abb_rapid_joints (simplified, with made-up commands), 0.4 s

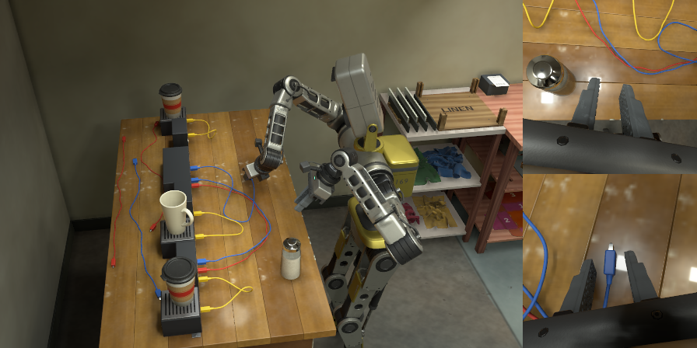R joints 128 2 -123 95 -75 94 143, 443 -93 1119, 26 -59 -77, -91 -41 0, 34. L joints 151 77 -98 123 -72 98 39, 345 297 1300, 57 -9 -82, -17 -99 0, 24. Torso joints 475. Base. Camera 633 1548 2411, -11 -78 -61, -99 14 0
T_ROB_R: MoveAbsJ [127.5,1.5,-122.7,95.0,-75.5,93.7,143.1], v10, fine, tool0;
T_ROB_R: g_MoveTo 34.0;
T_ROB_L: MoveAbsJ [151.0,77.4,-97.8,123.0,-71.5,97.8,39.2], v10, fine, tool0;
T_ROB_L: g_MoveTo 24.0;
Set_torso [475.3];
Set_base [0.0,0.0,0.0];

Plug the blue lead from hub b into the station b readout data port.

T_ROB_R: MoveAbsJ [127.1,1.6,-123.1,95.2,-76.0,93.2,143.4], v20, fine, tool0;
T_ROB_L: MoveAbsJ [151.0,77.3,-97.8,123.0,-71.5,97.8,39.1], v10, fine, tool0;
